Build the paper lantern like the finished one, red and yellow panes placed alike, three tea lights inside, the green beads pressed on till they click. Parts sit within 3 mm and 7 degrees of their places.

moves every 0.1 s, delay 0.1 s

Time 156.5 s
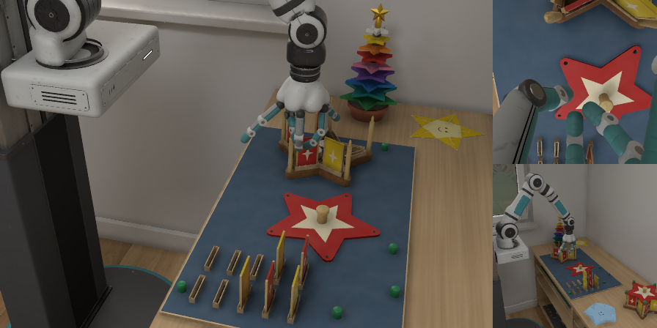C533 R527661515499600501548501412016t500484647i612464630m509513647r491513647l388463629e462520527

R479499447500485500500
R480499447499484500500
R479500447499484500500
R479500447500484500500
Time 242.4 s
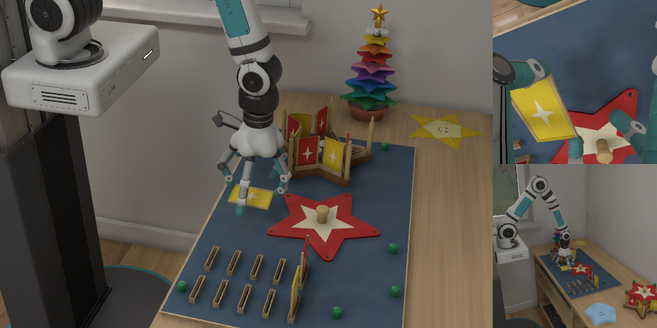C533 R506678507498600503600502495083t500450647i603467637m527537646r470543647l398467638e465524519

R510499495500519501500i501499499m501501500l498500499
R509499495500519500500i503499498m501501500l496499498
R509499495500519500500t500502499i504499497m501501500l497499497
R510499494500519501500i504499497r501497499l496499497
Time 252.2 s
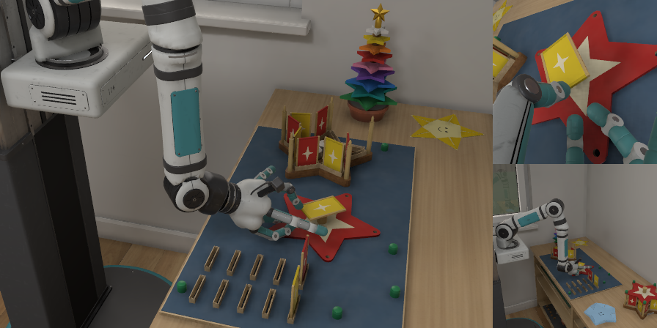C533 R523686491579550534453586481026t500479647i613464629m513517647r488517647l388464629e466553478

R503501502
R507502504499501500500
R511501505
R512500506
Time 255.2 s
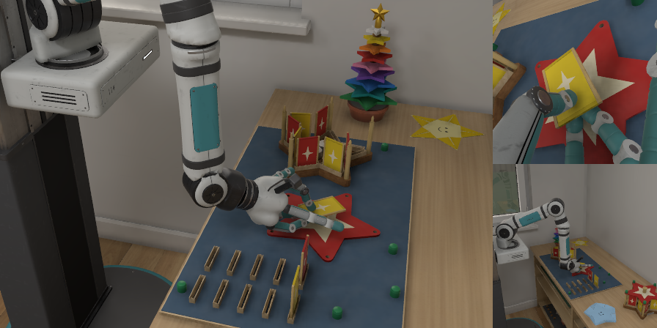C533 R532687495579551533453586481005t500490647i605466636m507509647r493509647l398466638e471553483

R500477501496500508500
R500477501494500513500t500503499
R501477501494500516500
R501477501493499517500
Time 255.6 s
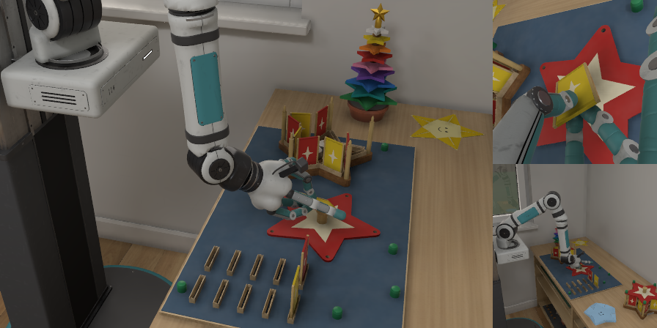C533 R531678495571563530442577476004t500491646i602467638m507508647r493508646l398466638e466537493

R500478501493499517500
R500479501493500517500
R501482500493500516500
R501484500494500514500
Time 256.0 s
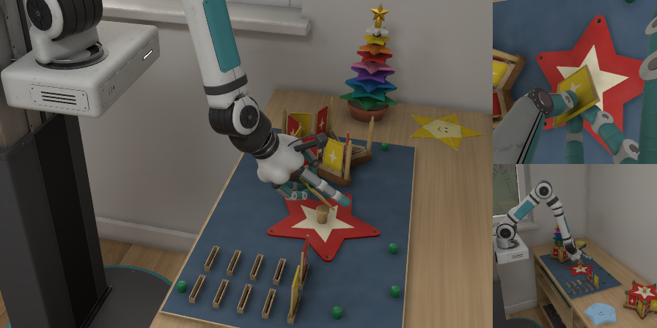C533 R531670495553582523425558468004t500491647i602467638m507508647r493508646l398466638e461525505

R500486500495500513500
R501488500495500512500
R501489500495500512500
R500490501495500512500
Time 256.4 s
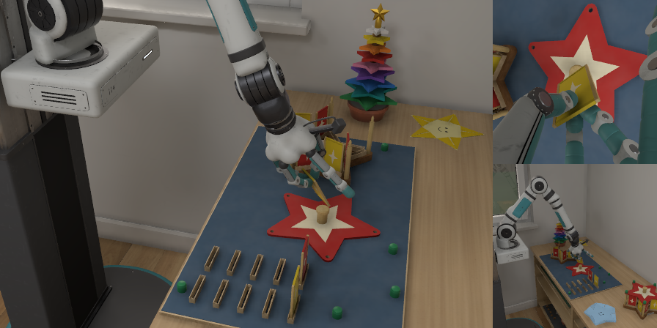C533 R532664495537592516416540464004t500491647i602467638m507508647r493508646l398466638e459522512

R500491501495500512500
R500491500495501513500
R500491500494501515500
R500492500493500516500
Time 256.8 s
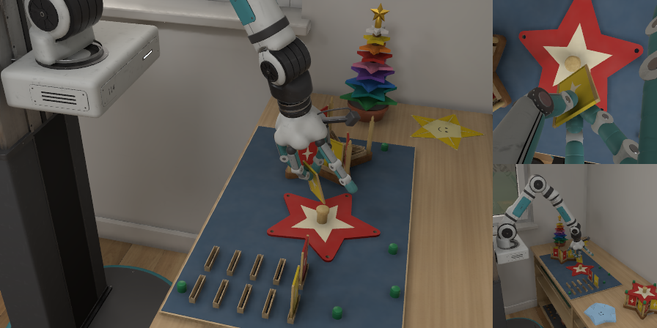C533 R532661495519598509410521462004t500491647i602467638m507508647r493508646l398466638e460521516

R500494499494500514500
R499497499495500511500
R499498500497500506500
R499499500
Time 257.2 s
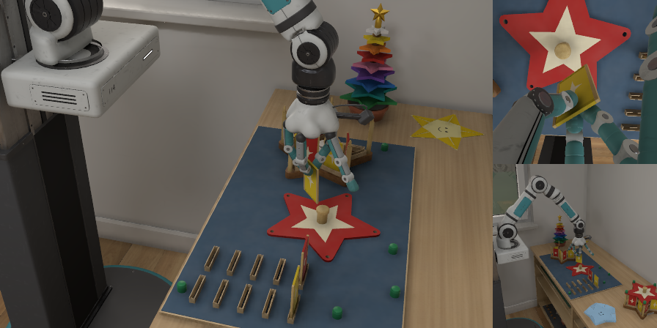C533 R532659495500600500408500461004t500491647i602467638m507508647r493508646l398466638e464523518

hold
hold
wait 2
R499492501500496500500
R500485503500491500500
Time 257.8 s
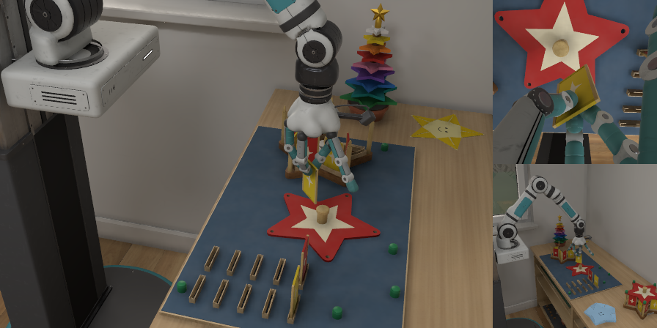C533 R532659495500600500408500461004t500491647i602467638m507508647r493508646l398466638e464523518

R504479508500486500500
R507478513500483500500
R510480518500482500500
R512485522500482499500
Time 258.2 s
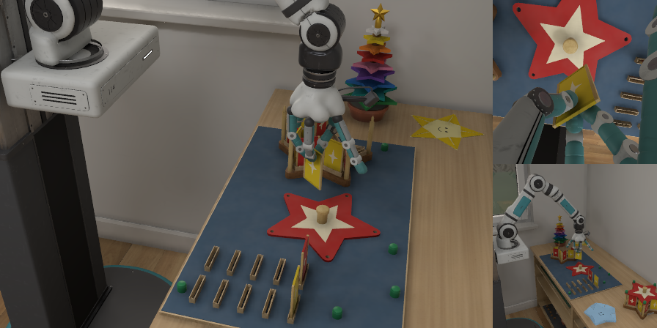C533 R534650499500600500419500442004t500491647i602467638m507508647r493508646l398466638e461520522

R513488524500482499500
R514490525500482499500
R514493525500482500500
R514495525499481500500
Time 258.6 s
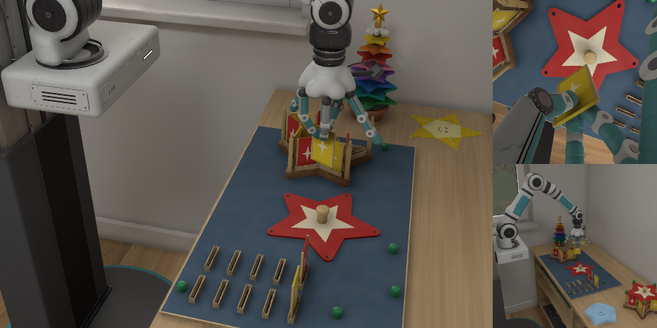C533 R540646510501600499437500422004t500491647i602467638m507508647r493508646l398466638e462520527

R514496525499481499500
R513497525500482499500
R513498525500482500500
R514499525500482500500
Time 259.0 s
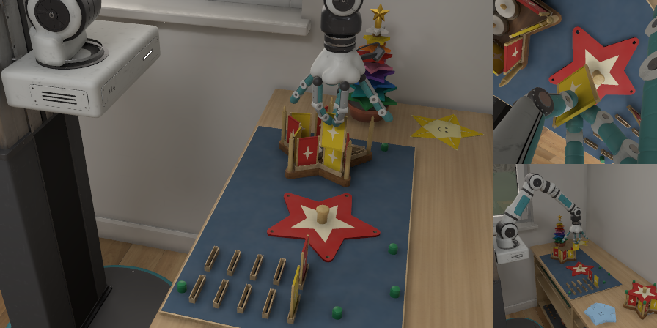C533 R547645521501600498461499408004t500491647i602467638m507508647r493508646l398466638e465521531

R514499526500482499500
R514499526500482499500
R513499525500481499500
R514499525500482499500
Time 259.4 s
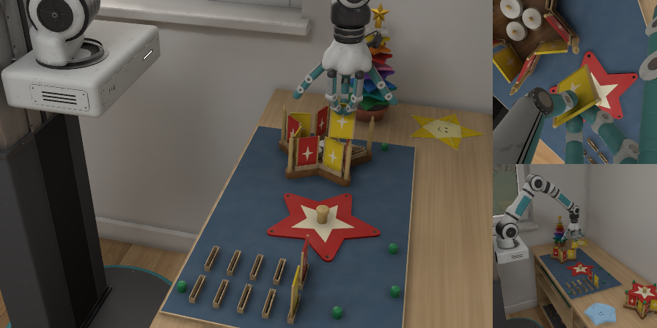C533 R553645532502600498488499401004t500491647i602467638m507508647r493508646l398466638e468524535

R514500525499482500500
R514501525499482500500
R513501526500482499500
R513501525500482499500
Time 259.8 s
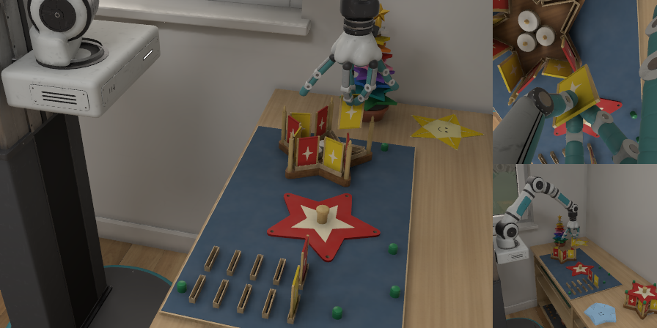C533 R560645543503600498515497401004t500491647i602467638m507508647r493508646l398466638e472528540

R513502525499481500500
R513504524499482500500
R510506519499485499500
R506506513500489499500
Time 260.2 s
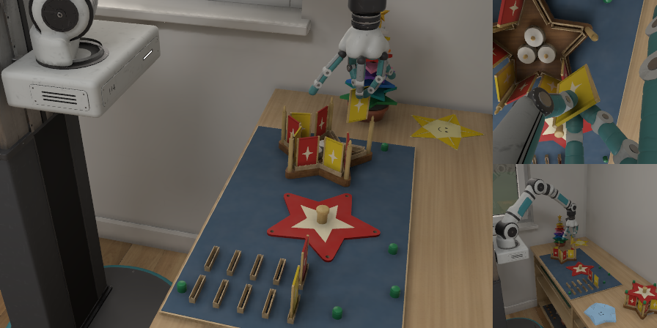C533 R566647554504600497541496409004t500491647i602467638m507508647r493508646l398466638e477533545

R503504506
R500501501500498500500
R499499499
hold
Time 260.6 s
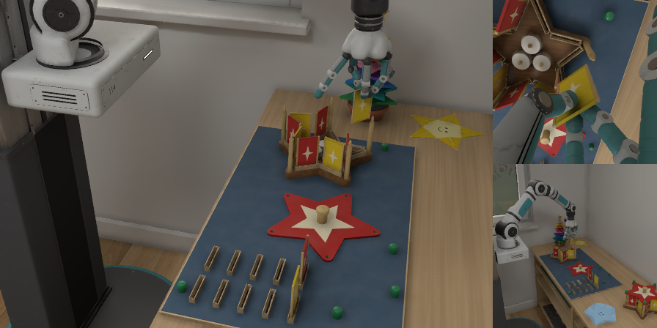C533 R567649557504600497548496412004t500491647i602467638m507508647r493508646l398466638e478534546

R498500499
R497505499500500499500
R497512499
R497523499500499499500
